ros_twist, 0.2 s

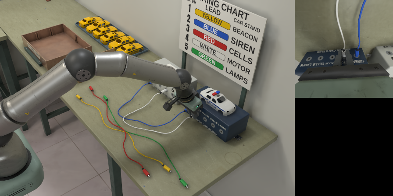R 720 -242 50, 37 0 -93, 0 100 0, 12. Camera -20 -924 919, 47 63 -62, 80 -60 0

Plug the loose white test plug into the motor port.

twist: {linear: {x: 0.013, y: 0.004, z: 0.000}, angular: {x: 0.00, y: 0.00, z: 0.00}}
gripper: {position: 0.000}
